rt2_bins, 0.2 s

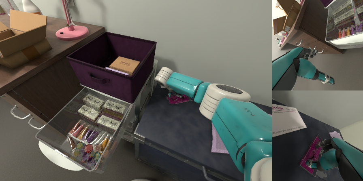R 402 -340 24, -1 -2 -100, -24 -97 2, 22, tips 10 9 82, 10 53 83, 4 29 49, -7 26 44, -14 26 40. L 312 286 127, -1 0 -100, -100 0 1, 63, tips 10 8 81, 14 -69 82, 3 -70 83, -8 -70 80, -19 -69 68. Camera 158 -30 454, 61 -26 -75, -39 -92 0

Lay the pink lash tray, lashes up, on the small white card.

0 128 128 123 128 128 128 166 128 128 128 128 128 128 128 128 128 128 128 128 128 128 128 128 128 128 128 128 128 0 128 128 128 128 128 128 128 128 128 128 128 128 128 128 128
